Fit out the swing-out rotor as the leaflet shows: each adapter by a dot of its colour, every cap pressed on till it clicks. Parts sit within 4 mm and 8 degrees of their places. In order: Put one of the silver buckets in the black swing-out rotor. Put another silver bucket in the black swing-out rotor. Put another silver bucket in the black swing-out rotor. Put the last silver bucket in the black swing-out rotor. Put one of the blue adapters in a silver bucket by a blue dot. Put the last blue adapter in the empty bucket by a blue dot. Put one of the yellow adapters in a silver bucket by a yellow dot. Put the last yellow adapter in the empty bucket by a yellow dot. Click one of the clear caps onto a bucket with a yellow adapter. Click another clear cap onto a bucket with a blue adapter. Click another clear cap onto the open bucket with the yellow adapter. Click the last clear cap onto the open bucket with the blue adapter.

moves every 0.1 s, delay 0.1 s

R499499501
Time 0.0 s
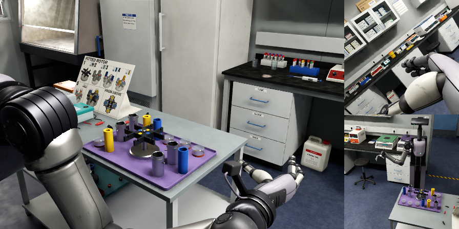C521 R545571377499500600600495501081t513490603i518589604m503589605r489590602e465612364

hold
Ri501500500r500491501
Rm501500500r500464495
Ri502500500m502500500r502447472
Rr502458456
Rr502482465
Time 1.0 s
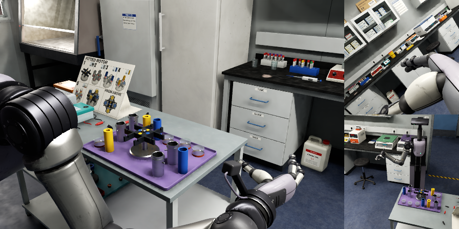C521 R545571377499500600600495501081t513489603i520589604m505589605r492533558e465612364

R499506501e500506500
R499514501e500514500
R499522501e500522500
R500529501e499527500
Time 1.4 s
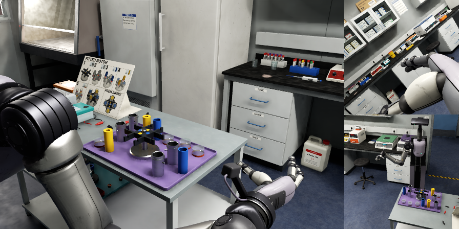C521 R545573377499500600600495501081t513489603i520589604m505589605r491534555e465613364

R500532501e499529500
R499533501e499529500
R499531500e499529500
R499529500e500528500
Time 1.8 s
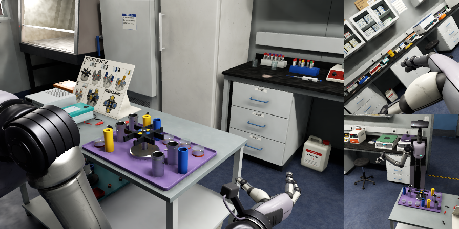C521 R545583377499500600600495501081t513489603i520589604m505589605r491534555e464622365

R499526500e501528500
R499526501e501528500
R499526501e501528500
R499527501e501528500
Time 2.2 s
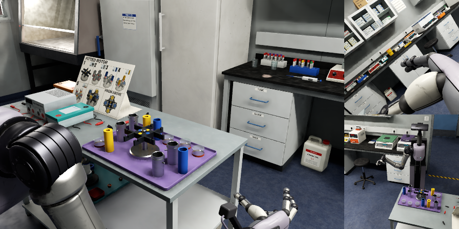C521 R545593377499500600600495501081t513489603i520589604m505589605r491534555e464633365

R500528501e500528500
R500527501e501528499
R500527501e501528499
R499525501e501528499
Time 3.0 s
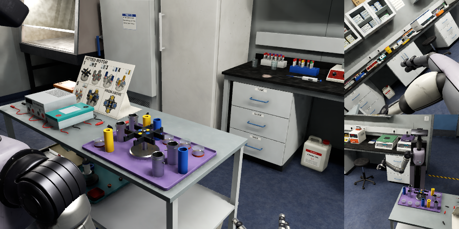C521 R545608377499500600600495501081t513489603i520589604m505589605r491534555e465648364

hold
hold
R499492500
R499484500
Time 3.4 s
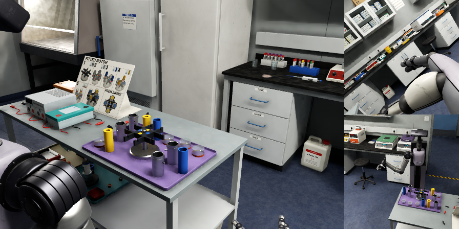C521 R545609377499500600600495501081t513489603i520589604m505589605r491534555e465649364

R499478501
R499478501
R499484501
hold
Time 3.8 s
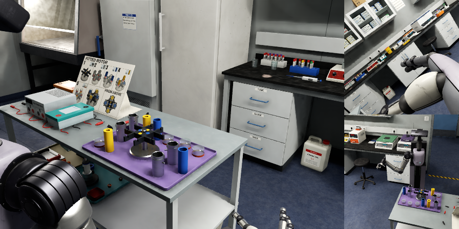C521 R545603377499500600600495501081t513489603i520589604m505589605r491534555e467648363

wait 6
R499499501
hold
hold
R499489501
R499478501
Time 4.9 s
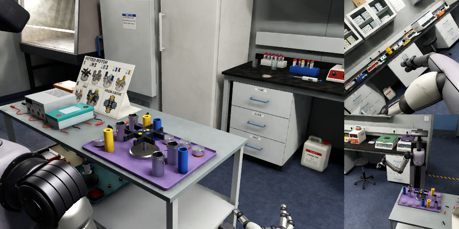C521 R545601377499500600600495501081t513489603i520589604m505589605r491534555e468648363

R499465501
R499459501
R499460501
R499466501
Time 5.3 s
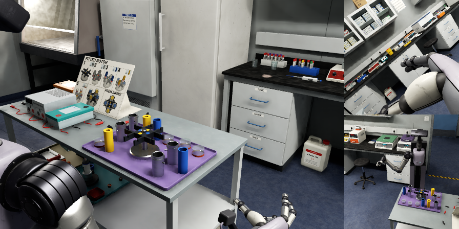C521 R545593377499500600600495501081t513489603i520589604m505589605r491534555e473645360

R499477501
R499487501
hold
hold
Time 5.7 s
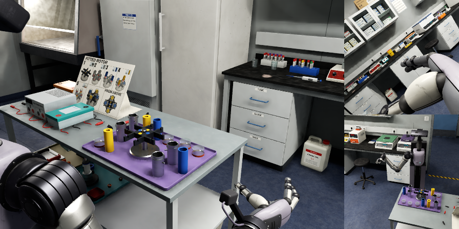C521 R545584377499500600600495501081t513489603i520589604m505589605r491534555e477642357

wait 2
R499499501
R499498501501500499500
R500496500502500498500e503499506
R500493499504499497500e506498509
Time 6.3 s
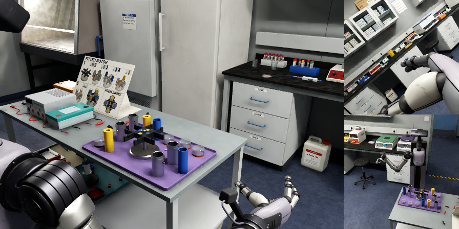C521 R545584377499500600600495501081t513489603i520589604m505589605r491534555e477642358

R501490498506499496500e508497513
R501486498508498494500e510496516
R502483496510498492500e512495520
R502480495512498491500e514493524
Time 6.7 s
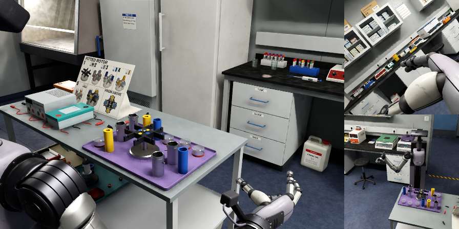C521 R545580376497492600599489502081t513489603i520589604m505589605r491534555e480641363

R502478493514498489500e516490527
R501475492516498488500e518487530
R501473489519498486500e519484533
R500471487521498484500e521480535
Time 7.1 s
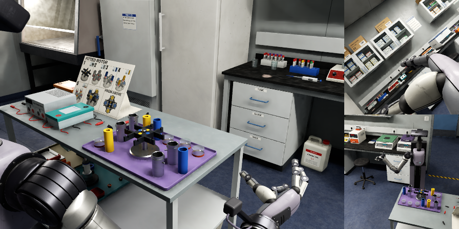C521 R546573374494478597598478501081t513489603i520589604m505589605r491534555e484639369

R500469484523498482500e522475537
R499468482524498481500e523471537
R498468479526499480500e523465537
R497468476527500479500e522461536
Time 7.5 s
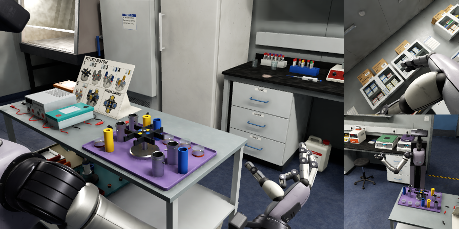C521 R546562368484454587591458495081t513489603i520589604m505589605r491534555e493629383

R495469473529501478500e521456535
R494470471531502477500e520451533
R493472469533502476500e519446530
R492474467534503476500e517442526
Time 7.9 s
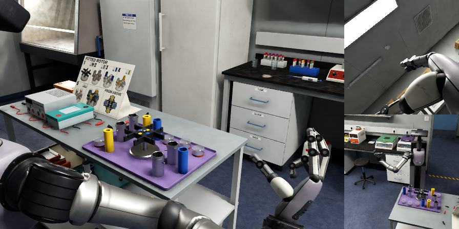C521 R544551358471434569578442477081t513489603i520589604m505589605r491534555e499615394

R492477465535504476500e515438521
R492481464537505477500e512437516
R496489466540505480500e508433514
R506500475544504485500e502434516
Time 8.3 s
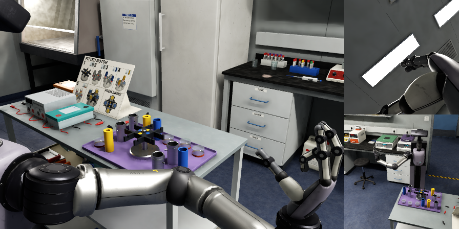C521 R542545347457422546563438453081t513489603i520589604m505589605r491534555e503600399

R520513491548500492500e494433518
R533519512550495498500e486433520
R539516533550490502500e481433519
R539505549549486504500e476432515
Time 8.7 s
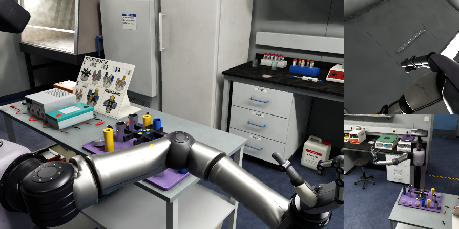C521 R548549343450413502558465427081t513489603i520589604m505589605r491534555e502580405

R532494557547483503500e473433509
R523488556547482499500e473436500
R512491549550483494500e476441490
R502498540555487491500e480446480
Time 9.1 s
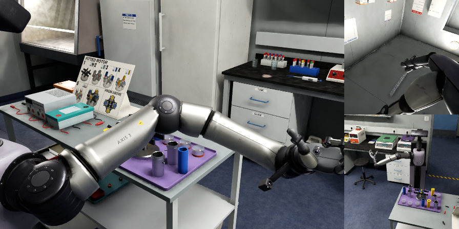C521 R559549360457429444573509432081t513489603i520589604m505589605r491534555e492554408

R494505533558492490500e484453472
R488507527558496493500e488459467
R485505523556498496500e490464464
R484501521553499499500e491470464
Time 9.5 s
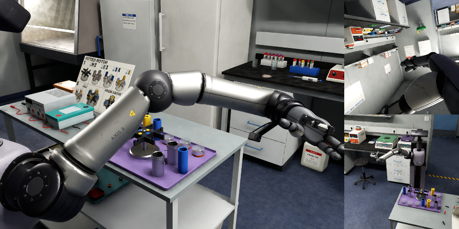C521 R558553368458473413579536450081t513489603i520589604m505589605r491534555e488542402

R483497520549499501500e492475465
R483494520544498503500e493480467
R484490519539497503500e494483470
R485488517533496503500e494487474
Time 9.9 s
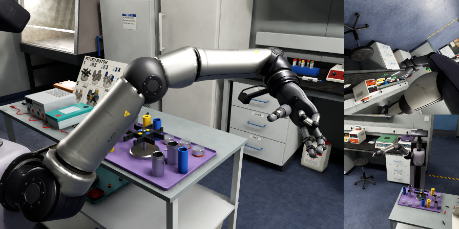C521 R553554375460525412579558480081t513489603i520589604m505589605r491534555e485532388

R487488515528496502500e495490478
R489489512522496502500e496492482
R491491509517497502500
R493493506511498501500
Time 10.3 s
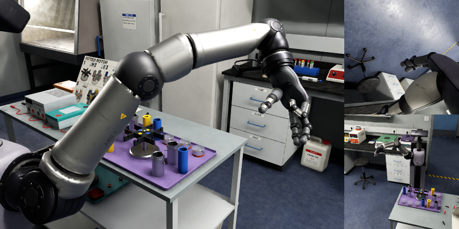C521 R550551379462545419578563499081t513489603i520589604m505589605r491534555e483530383

hold
hold
hold
R499499500
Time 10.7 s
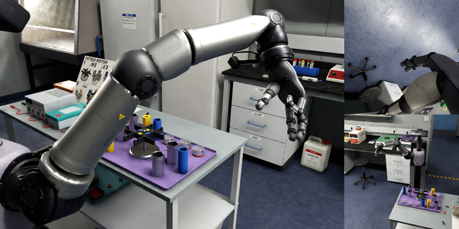C521 R548550380463551422577563505081t513489603i520589604m505589605r491534555e483528381

hold
hold
hold
hold
R498499500
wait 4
R501503503501498501500
R504511509504495501500
R508522518507491501500
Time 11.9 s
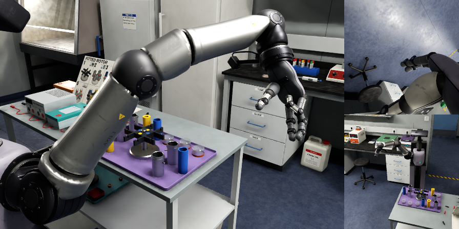C521 R549551380464551422577564505081t513489603i520589604m505589605r491534555e483528381

R511535528511487502500
R512546540515483503500e506505500
R511557552520479503500e506505500
R506566565525477504500e507506500
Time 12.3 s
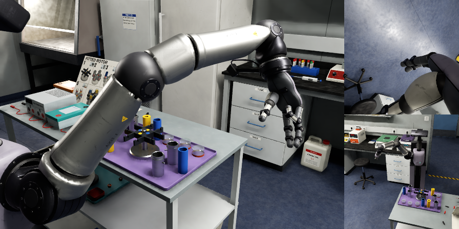C521 R552560387472557423574564520081t513489603i520589604m505589605r491534555e484529380

R497572578530477505500e508507499
R485575590536478506500e509507498
R471574599540481507500e510508497
R456568606545484509500e510508496
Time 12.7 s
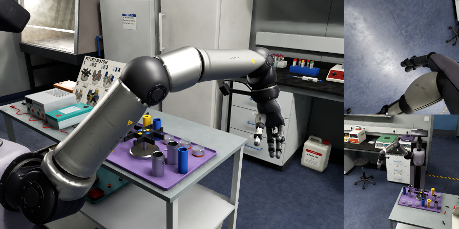C521 R553586414486580441559554560081t513489603i520589604m505589605r491534555e487532381

R442559608547489511500e511509496
R431546606549495513500e511510495
R424534599548501515500e511511495
R420521589546507517500e511511494
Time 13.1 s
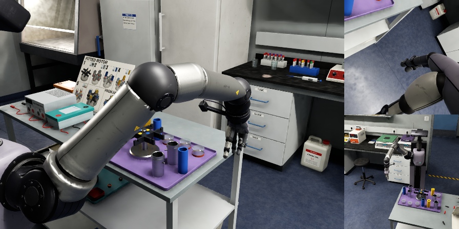C521 R535605449481597483545524586081t513489603i520589604m505589605r491534555e490535380

R421510576542512518500e512511494
R425502562538517519500e512512494
R431498547532521519500
R438497532526524519500
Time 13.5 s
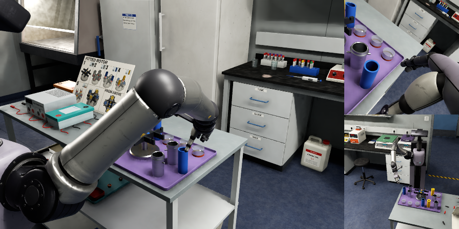C521 R513609472465591524552497585081t513489603i520589604m505589605r491534555e492537380

R445497519520525517500e511512494
R453498507515524516500e510512494
R460501498510523513500e510511494
R466503491506522511500e508510495
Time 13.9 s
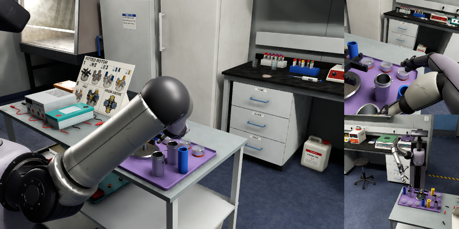C521 R493608482460572557576490565081t513489603i520589604m505589605r491534555e496541378

R471505486502520509500e507509496
R476505484500517507500e506507496
R481505483499514505500e504505497
R486505485498510504500e503504498
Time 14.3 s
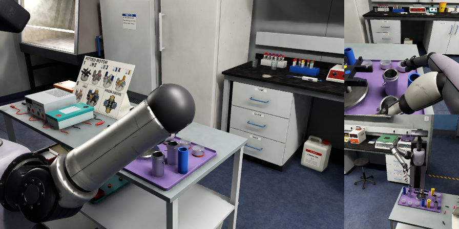C521 R485609479466566567587496548081t513489603i520589604m505589605r491534555e498543377

R490504488498507502500e502503498
R494502493499504501500
R496501496
R498500499500501500500
